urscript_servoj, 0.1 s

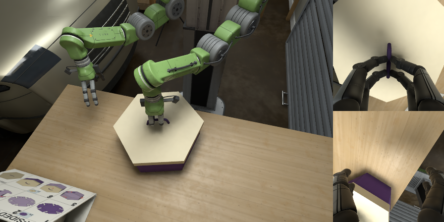R joints 36 -14 81 45 141 136 -103, 472 -423 168, 18 10 -98, -92 -34 -20, 126, tips 18 -88 138, 18 88 138, -18 88 138, -18 -88 138. L joints -33 31 34 46 122 145 -7, 549 -102 175, 0 0 -100, 95 31 0, 3, tips 18 10 144, 18 -9 144, -18 -9 144, -18 9 144. Torso joints 763. Base. Camera 932 90 868, -52 -20 -83, -27 96 -6
servoj([0.6267, -0.2440, 1.4170, 0.7841, 2.4536, 2.3659, -1.8001]) # right
rq_move(0) # right
set_thumb([0.018, -0.088, 0.138]) # right
set_index([0.018, 0.088, 0.138]) # right
set_middle([-0.018, 0.088, 0.138]) # right
set_ring([-0.018, -0.088, 0.138]) # right
servoj([-0.5676, 0.5485, 0.5922, 0.8084, 2.1373, 2.5276, -0.1186]) # left
rq_move(250) # left
set_thumb([0.018, 0.010, 0.144]) # left
set_index([0.018, -0.009, 0.144]) # left
set_middle([-0.018, -0.009, 0.144]) # left
set_ring([-0.018, 0.009, 0.144]) # left
set_torso([0.763])
set_base([0.000, 0.000, 0.0000])

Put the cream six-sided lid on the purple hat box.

servoj([-0.5673, 0.5470, 0.5943, 0.8078, 2.1351, 2.5295, -0.1203]) # left
rq_move(255) # left
set_base([0.000, 0.000, 0.0004])
